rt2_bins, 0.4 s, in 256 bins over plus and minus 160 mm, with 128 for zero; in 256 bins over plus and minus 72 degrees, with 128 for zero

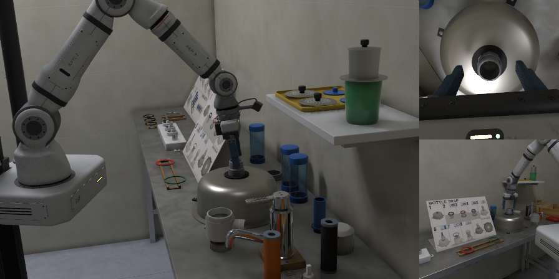R 582 174 966, 14 0 -99, 8 -100 1, 86. Base. Camera 789 -1272 1450, -19 94 -28, 98 18 -5

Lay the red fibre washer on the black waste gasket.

0 128 128 162 128 128 128 55 128 128 128
